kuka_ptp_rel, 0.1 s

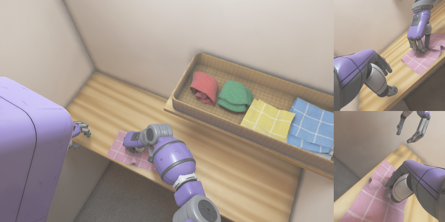R joints 60 10 -68 67 77 -60 -59, 420 92 814, 0 1 -100, -17 98 1, 0, tips 15 42 121, 20 57 124, 4 57 124, -13 56 122. L joints -9 23 15 131 34 -64 -8, 347 272 896, 13 -3 -99, -97 20 -14, 39, tips 15 -20 124, 21 -74 125, 4 -74 126, -13 -75 122. Torso joints 505. Base. Camera 183 -213 1748, 42 26 -87, 44 -90 -5

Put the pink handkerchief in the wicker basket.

R: PTP_REL {A1 0.05, A2 0.02, A3 0.01, A4 0.10, A5 -0.01, A6 -0.06, A7 0.11}
R: SET_thumb({thumb_x 0.0, thumb_y 1.5, thumb_z -0.5})
R: SET_index({index_x 0.3, index_y -0.9, index_z 0.2})
R: SET_middle({middle_x 0.0, middle_y -1.4, middle_z -0.6})
R: SET_ring({ring_x 0.0, ring_y -2.3, ring_z 0.0})
L: GRIP(39.4)
